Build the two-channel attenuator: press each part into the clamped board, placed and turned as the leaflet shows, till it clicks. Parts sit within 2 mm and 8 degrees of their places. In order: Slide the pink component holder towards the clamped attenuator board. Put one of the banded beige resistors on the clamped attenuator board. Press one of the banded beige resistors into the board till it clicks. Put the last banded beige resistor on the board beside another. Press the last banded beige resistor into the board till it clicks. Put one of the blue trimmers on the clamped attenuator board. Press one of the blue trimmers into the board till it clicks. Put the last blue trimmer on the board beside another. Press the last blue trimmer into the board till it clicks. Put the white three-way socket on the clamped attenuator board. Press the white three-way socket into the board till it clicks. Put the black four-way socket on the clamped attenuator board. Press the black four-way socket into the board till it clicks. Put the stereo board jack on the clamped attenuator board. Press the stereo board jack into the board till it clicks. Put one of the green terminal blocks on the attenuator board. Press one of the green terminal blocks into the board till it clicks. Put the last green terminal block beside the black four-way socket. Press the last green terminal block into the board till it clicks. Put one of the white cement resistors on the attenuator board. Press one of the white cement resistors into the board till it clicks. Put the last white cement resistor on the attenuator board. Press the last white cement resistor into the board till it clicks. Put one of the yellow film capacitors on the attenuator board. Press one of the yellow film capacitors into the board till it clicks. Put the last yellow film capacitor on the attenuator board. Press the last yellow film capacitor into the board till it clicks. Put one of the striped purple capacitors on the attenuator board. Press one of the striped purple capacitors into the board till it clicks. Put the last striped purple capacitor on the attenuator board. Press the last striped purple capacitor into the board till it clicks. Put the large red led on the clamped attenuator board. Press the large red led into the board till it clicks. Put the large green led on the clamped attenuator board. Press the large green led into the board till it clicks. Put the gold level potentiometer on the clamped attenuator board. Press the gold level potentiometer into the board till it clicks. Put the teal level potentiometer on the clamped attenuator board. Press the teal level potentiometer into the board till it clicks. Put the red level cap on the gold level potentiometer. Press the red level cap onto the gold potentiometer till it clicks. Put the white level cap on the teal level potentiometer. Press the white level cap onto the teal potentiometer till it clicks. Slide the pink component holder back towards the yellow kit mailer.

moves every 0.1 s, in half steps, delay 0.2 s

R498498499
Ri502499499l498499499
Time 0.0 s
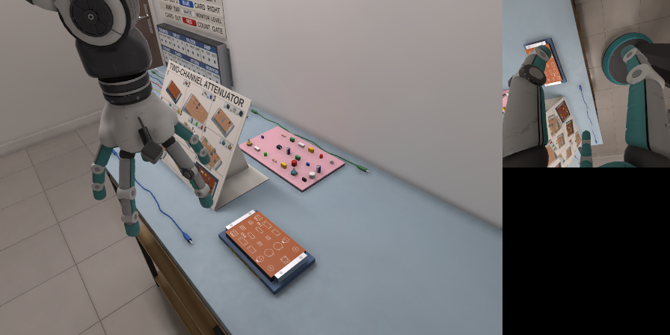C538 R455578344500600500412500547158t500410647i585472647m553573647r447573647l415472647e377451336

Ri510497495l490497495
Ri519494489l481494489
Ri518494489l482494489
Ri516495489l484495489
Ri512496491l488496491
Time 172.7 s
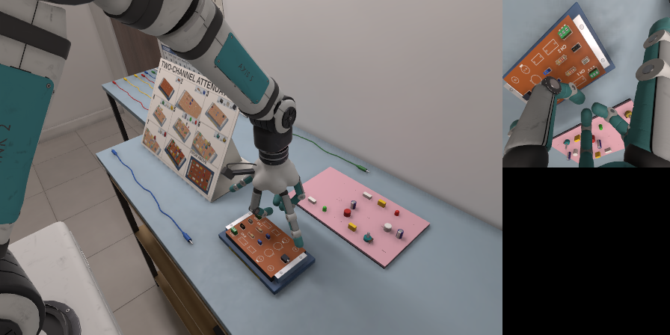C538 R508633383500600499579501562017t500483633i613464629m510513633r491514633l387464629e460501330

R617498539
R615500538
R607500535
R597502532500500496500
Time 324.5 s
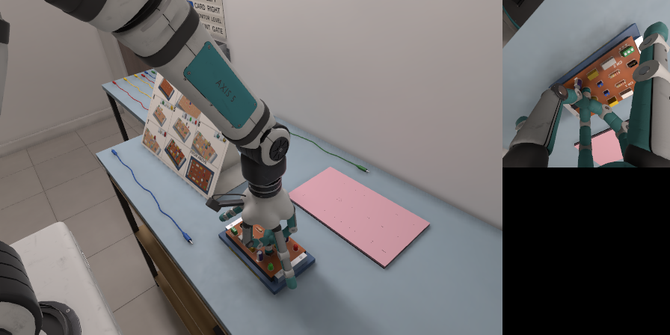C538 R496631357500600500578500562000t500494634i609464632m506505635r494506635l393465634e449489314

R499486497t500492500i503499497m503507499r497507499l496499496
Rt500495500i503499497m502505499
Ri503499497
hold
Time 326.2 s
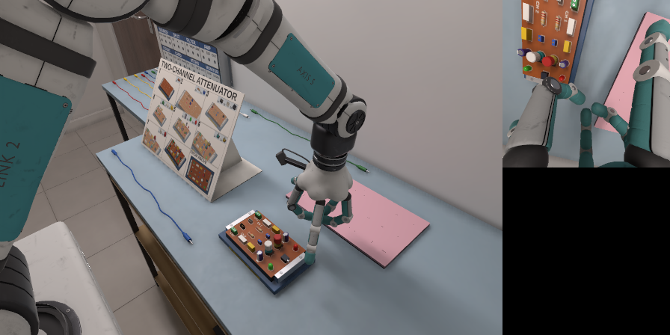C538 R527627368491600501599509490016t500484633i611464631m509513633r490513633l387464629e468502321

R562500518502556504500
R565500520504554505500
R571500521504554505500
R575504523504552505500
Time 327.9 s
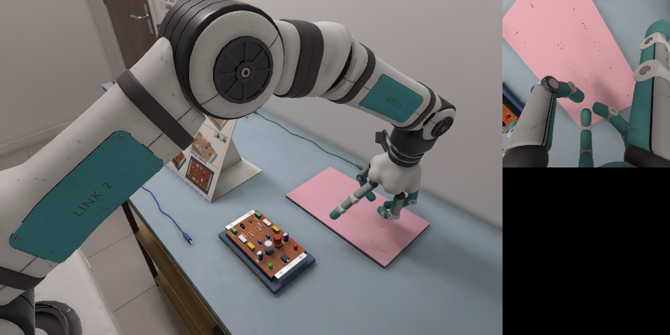C538 R560632379489598514561518423043t500469641i611464631m517523642r483523642l387464629e487524326

Rt500458482m528540479r472539479
Rt500481487i502499497m514520485l500500499
Rt500491493m505507493
hold
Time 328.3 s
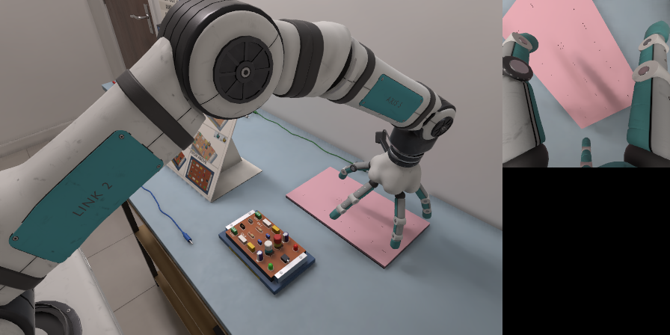C538 R560632379489598514561518423158t500389632i610464632m567592633r434591633l387464629e487524326

R499504497i503499496
R499514497
R499524497
R499530497
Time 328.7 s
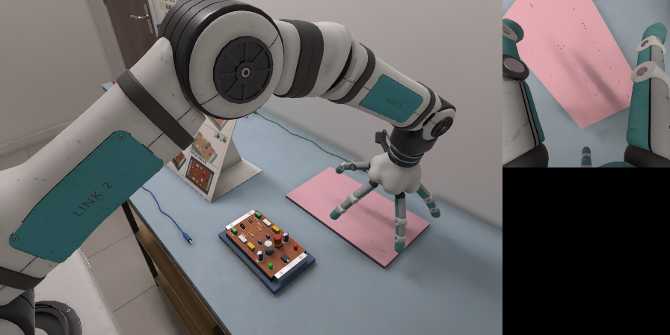C538 R560633379489598514561518423158t500383627i609465633m569596629r431596629l389464629e487525326

R499534497
R501536498
R501532498
R499526497
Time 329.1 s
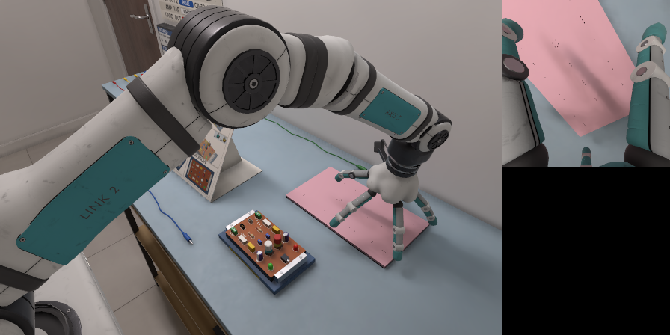C538 R560639379489598514561518423158t500383627i609465633m569595629r431596629l389464630e489528327

R499518497
R498510499
R497504501
R495500504
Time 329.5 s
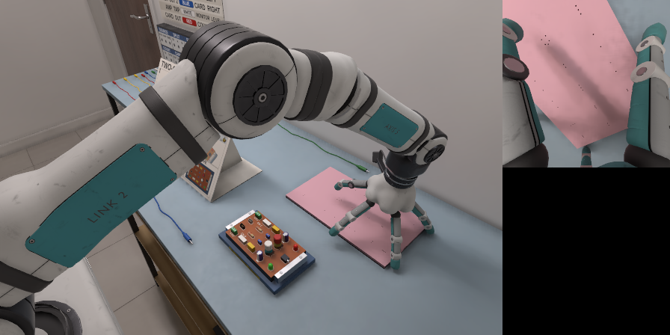C538 R560646379489598514561518423158t500383627i609465633m569595629r431596629l389464630e490532327

R493498508
R491498511
R490498517500500500500
R488498525
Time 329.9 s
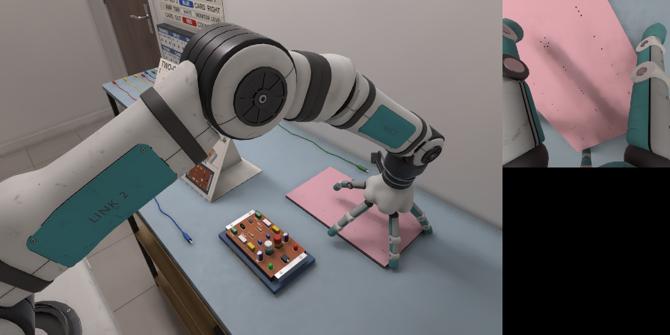C538 R559646380489598514561517423158t500383627i609465633m569596628r430597628l389464630e490532328

R485498529r500498501
R486498531
R485498533m501499500
R484498535r501497502
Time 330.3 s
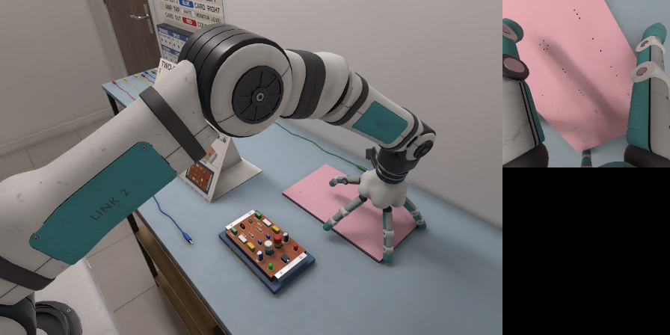C538 R557646385489598514561517423158t500383627i609465633m569596628r430597627l389464630e489533331

R486498536
R486498536
R486498536m501500500
R486498536
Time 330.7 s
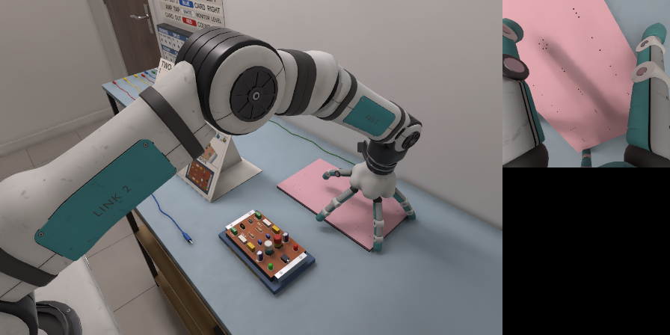C538 R554646393489599513561517423158t500383627i609465633m569595629r431595629l389464630e487535335

R484498535r499499500
R485498533
R487498530m499500500
R489498526
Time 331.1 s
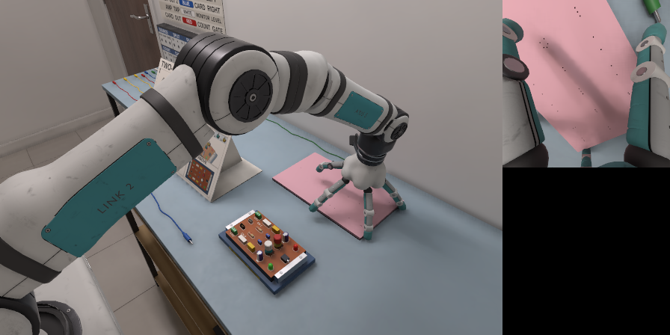C538 R551646401489599513561517423158t500383627i609465633m570596628r431595629l389464630e486537339

R491498523
R492498518m500499500
R494498510
R498498503r499500500
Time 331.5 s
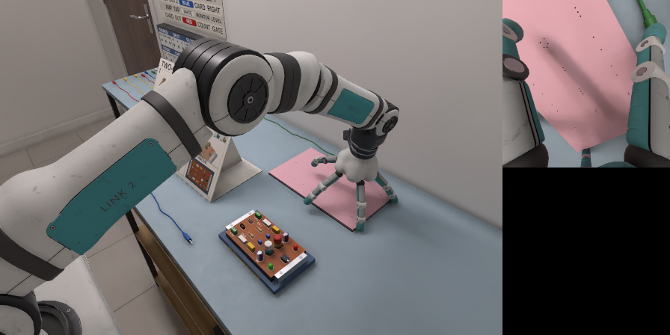C538 R549646407489599513561517423158t500383627i609465633m569596629r430595629l389464630e485539341

Rr500500499
hold
R497500498500500500500m502501498
Rr499502499
Rm502502498r498502498
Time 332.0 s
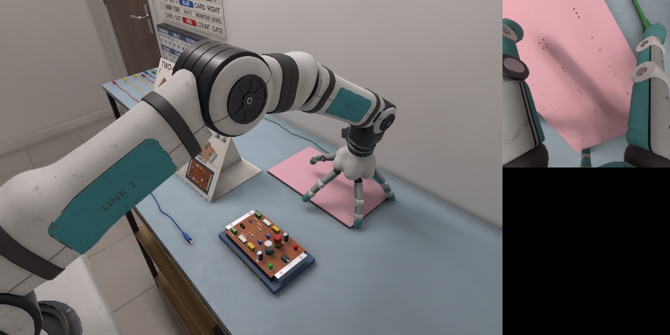C538 R549646408489599513561517423158t500383627i609465633m568594630r431594630l389464630e485539341

R496498502r499502498
R494498506m502502498
R490498513
R486498520r500499500
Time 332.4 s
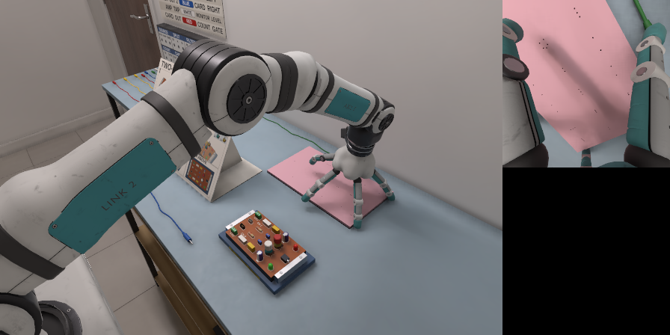C538 R548646409489599513561517423158t500383627i609465633m570597628r430597628l389464630e484539342

R481498524m500499501
R478498529m500498501r499499500
R476498532
R472498535m499498502
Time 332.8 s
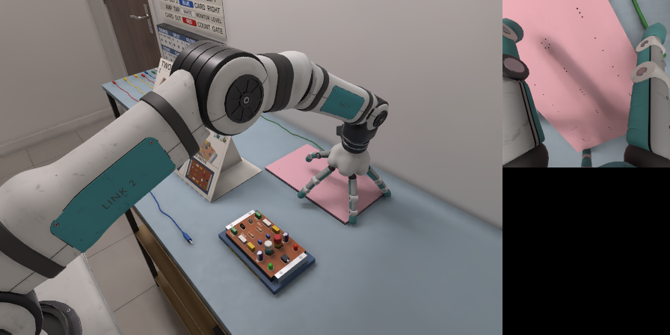C538 R545646413489599513561517423158t500383627i609465633m571598627r432596629l389464630e483540344

R469498537m499498501
R469498537r499500499
R469498537
R469500537m500499500r499500499
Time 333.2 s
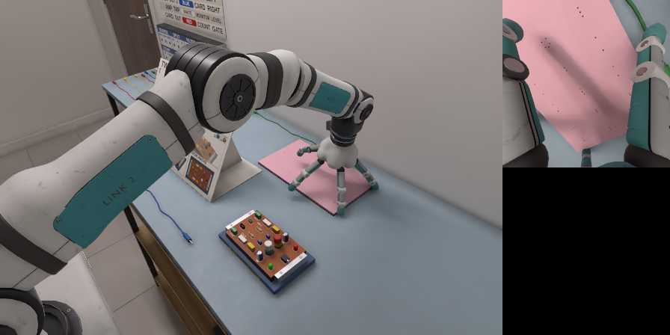C538 R540646421490599513561517423158t500383627i609465633m570596628r431596629l389464630e480542348

R469500537
R470498536m501501499
R471498534r499502499
R475498531m502501498r499502498
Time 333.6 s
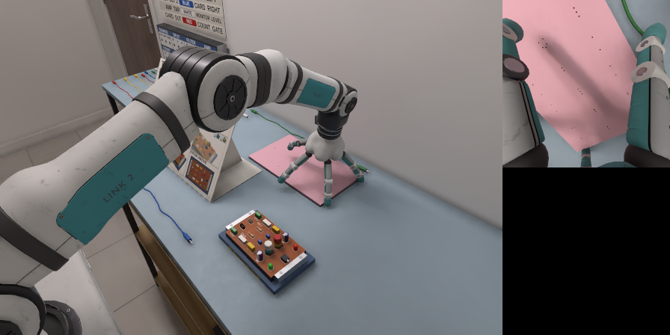C538 R533646430490599513561516422158t500383627i609465633m568594630r431594629l389464630e477544352

R479500525r499501499
R482498519
R485498514
R489498510
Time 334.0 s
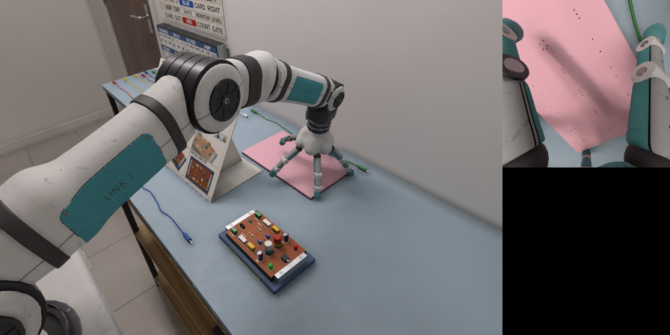C538 R528646436490599513561517422158t500383627i609465633m569595629r430597627l389464630e474546355

R492498505m502501499r500499501
Rr501498501
Rm502500499
Rr501497502
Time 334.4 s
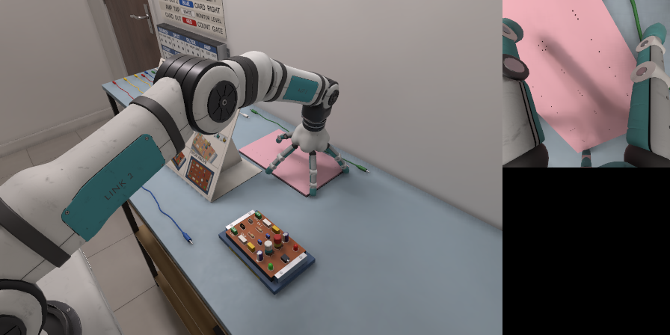C538 R527646438490599513561517422158t500383627i609465633m570597628r429598627l389464630e474547355

Rm500499501r500498501
Rm499499501
R502494497
R507488492m498499501r499498501
R508472491
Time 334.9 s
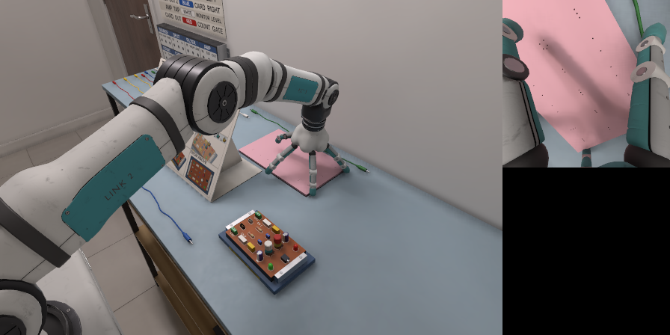C538 R527646438489599513561517423158t500383627i609465633m571596628r431596629l389464630e474547355

R505452491r499500500
R503440490r500501499
R504442486m501501499
R510448478
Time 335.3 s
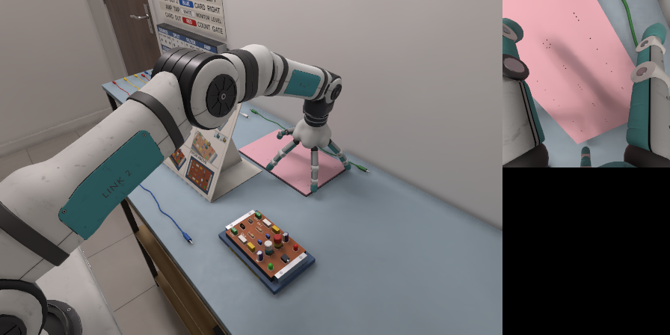C538 R528639437489599514561517423158t500383627i609465633m569595630r430595629l389464630e474541353

R517454468
R521458457
R524462444
R532466430
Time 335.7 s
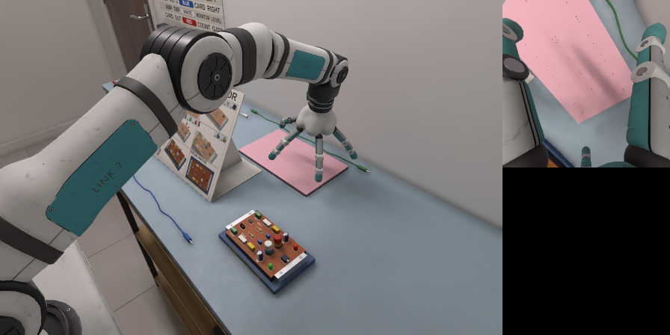C538 R531629432489599514561517423158t500383627i609465633m569595629r431594629l389464630e474533349

R538466420
R539466418
R535470425
R528476440
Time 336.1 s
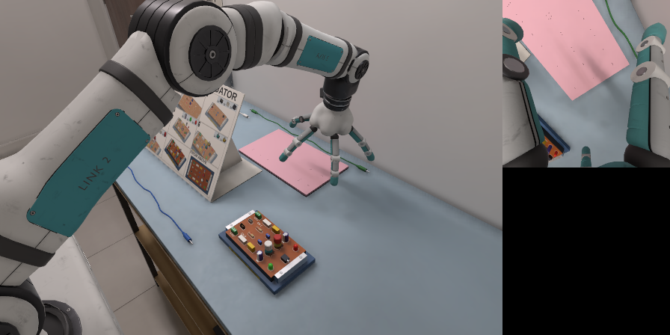C538 R538621417489598514561517423158t500383627i609465633m570596629r431594629l389464630e476523340

R521482457
R512488472
hold
R500498496
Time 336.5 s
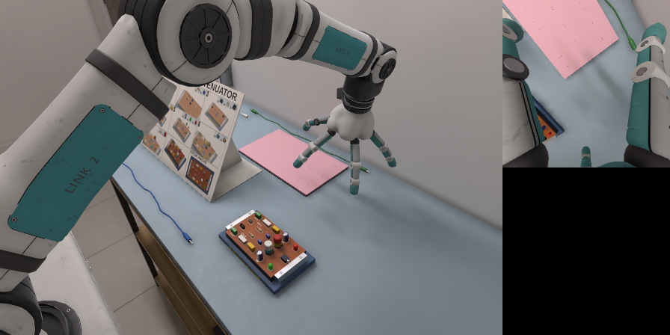C538 R544617405489598514561517423158t500383627i609465633m569596629r431594629l389464630e477519335

hold
hold
hold
hold
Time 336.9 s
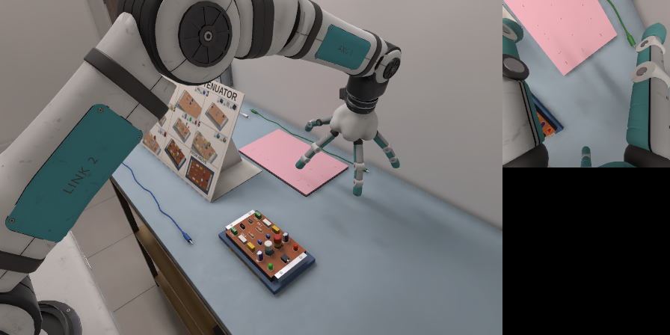C538 R544616404489599513561517423158t500383627i609465633m570596629r431594629l389464630e477519335

hold
hold
hold
hold
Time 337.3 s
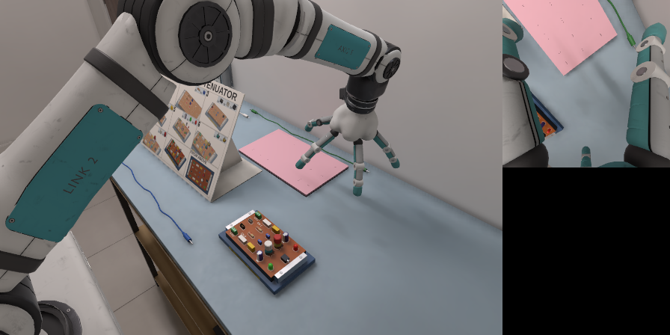C538 R544616404489599513561517423158t500383627i609465633m570596629r431594629l389464630e477519335

hold
hold
hold
hold
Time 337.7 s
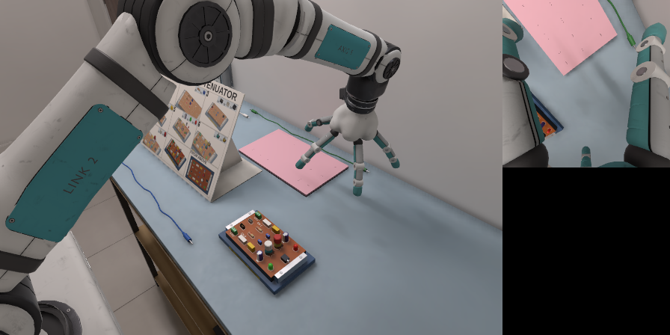C538 R544616404489599513561517423158t500383627i609465633m570596629r431594629l389464630e477519335

done
